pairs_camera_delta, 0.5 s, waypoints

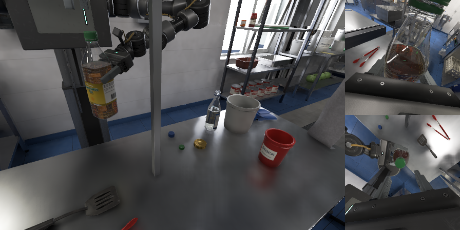R -253 -294 447, -5 85 53, -6 52 -85, 62. L -247 -125 545, -53 71 -48, -84 -32 45, 75. Camera 533, 5 -85 -52

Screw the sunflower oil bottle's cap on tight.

R: position x=+1 y=-3 z=-2 rotation rx=+2.2 ry=-47.7 rz=-29.2 | L: position x=+123 y=+18 z=+22 rotation rx=+0.6 ry=-14.6 rz=-8.7 grip=-10
